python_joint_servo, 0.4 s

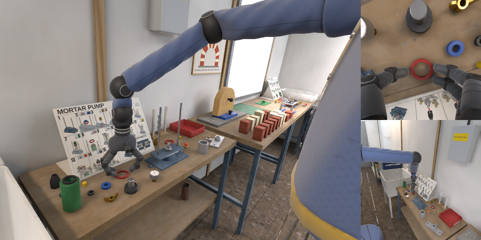R joints 88 14 -125 84 -54 1 94, 781 -33 19, 0 0 -100, 39 92 0, 53, tips 0 -38 163, 15 37 164, -15 37 164. Torso joints 805. Base. Camera 149 402 528, 59 -74 -33, -76 -65 9
arm.servo_j([1.533, 0.249, -2.183, 1.467, -0.951, 0.020, 1.643])
arm.gripper.move(0.053)
arm.move_thumb(0.000, -0.038, 0.163)
arm.move_index(0.015, 0.037, 0.164)
arm.move_middle(-0.015, 0.037, 0.164)
torso.move(0.805)
base.move(0.000, 0.000, 0.000)

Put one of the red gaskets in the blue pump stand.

arm.servo_j([1.520, 0.246, -2.184, 1.455, -0.944, 0.013, 1.636])
